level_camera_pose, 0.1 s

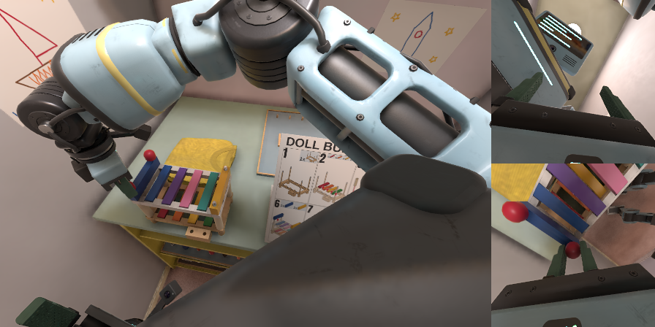R -266 375 245, 0 100 0, 66 0 -75, 26. L -146 246 -9, 17 -98 10, -93 -13 35, 110. Base. Head -30 50. Camera 552, 0 76 64, 100 0 0
R433594311500600500566500425026 L464562248517402510407487535110 B500500500 E500500

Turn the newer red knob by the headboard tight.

R433594311500600500571500429000
